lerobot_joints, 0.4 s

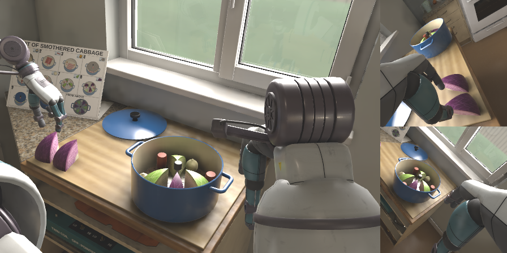R joints 34 66 44 131 -87 105 -170, 450 -452 296, 1 0 -100, 92 39 1, 119, tips 21 -14 152, 30 130 154, 6 130 154. L joints 143 72 -114 117 122 -56 -47, 592 266 130, 0 -1 -100, -16 99 -1, 26, tips 22 -26 153, 22 -91 155, 9 -54 93. Torso joints 397. Base. Camera -23 -551 672, 79 39 -48, 48 -87 9
{"right_j1.pos": 34.0, "right_j2.pos": 65.8, "right_j3.pos": 44.0, "right_j4.pos": 131.3, "right_j5.pos": -86.6, "right_j6.pos": 104.7, "right_j7.pos": -169.9, "right_grip.pos": 100, "right_thumb_x.pos": 21.3, "right_thumb_y.pos": -13.7, "right_thumb_z.pos": 151.9, "right_index_x.pos": 29.9, "right_index_y.pos": 129.7, "right_index_z.pos": 153.6, "right_middle_x.pos": 5.8, "right_middle_y.pos": 130.3, "right_middle_z.pos": 154.5, "left_j1.pos": 142.5, "left_j2.pos": 72.5, "left_j3.pos": -114.4, "left_j4.pos": 116.8, "left_j5.pos": 121.6, "left_j6.pos": -56.2, "left_j7.pos": -47.5, "left_grip.pos": 22, "left_thumb_x.pos": 21.6, "left_thumb_y.pos": -25.8, "left_thumb_z.pos": 153.1, "left_index_x.pos": 22.3, "left_index_y.pos": -90.5, "left_index_z.pos": 154.9, "left_middle_x.pos": 8.8, "left_middle_y.pos": -54.2, "left_middle_z.pos": 92.8, "t1.pos": 397.3, "forward.pos": 0.0, "left.pos": 0.0, "turn_left.pos": 0.0}

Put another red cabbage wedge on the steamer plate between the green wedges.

{"right_j1.pos": 34.0, "right_j2.pos": 65.9, "right_j3.pos": 43.9, "right_j4.pos": 131.3, "right_j5.pos": -86.6, "right_j6.pos": 104.7, "right_j7.pos": -169.9, "right_grip.pos": 100, "right_thumb_x.pos": 21.2, "right_thumb_y.pos": -13.5, "right_thumb_z.pos": 151.9, "right_index_x.pos": 30.0, "right_index_y.pos": 129.5, "right_index_z.pos": 153.6, "right_middle_x.pos": 5.7, "right_middle_y.pos": 130.2, "right_middle_z.pos": 154.5, "left_j1.pos": 142.2, "left_j2.pos": 72.9, "left_j3.pos": -114.3, "left_j4.pos": 116.6, "left_j5.pos": 121.3, "left_j6.pos": -56.8, "left_j7.pos": -48.3, "left_grip.pos": 22, "left_thumb_x.pos": 21.7, "left_thumb_y.pos": -25.4, "left_thumb_z.pos": 153.8, "left_index_x.pos": 22.2, "left_index_y.pos": -90.6, "left_index_z.pos": 154.9, "left_middle_x.pos": 8.0, "left_middle_y.pos": -54.2, "left_middle_z.pos": 92.5, "t1.pos": 397.3, "forward.pos": 0.0, "left.pos": 0.0, "turn_left.pos": 0.0}
